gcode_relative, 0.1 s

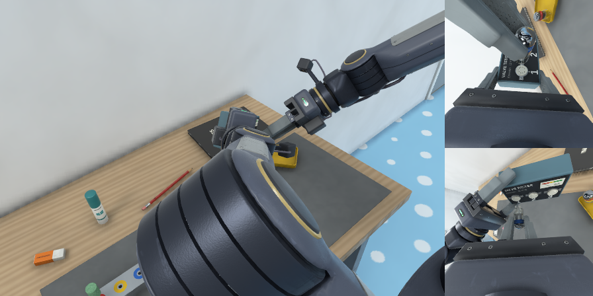R 513 -104 180, 54 63 -55, 11 -71 -70, 21. L 592 -80 175, 68 -56 -47, -11 55 -83, 80. Camera 202 344 631, 53 -54 -66, -75 -66 -7

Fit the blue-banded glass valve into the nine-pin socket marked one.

T1 G91 G1 X1.2 Y0.5 Z-0.4 A0.0 B0.0 C0.0 S0.0
T2 G91 G1 X0.6 Y-0.3 Z0.5 A0.4 B-0.3 C-0.2 S69.8
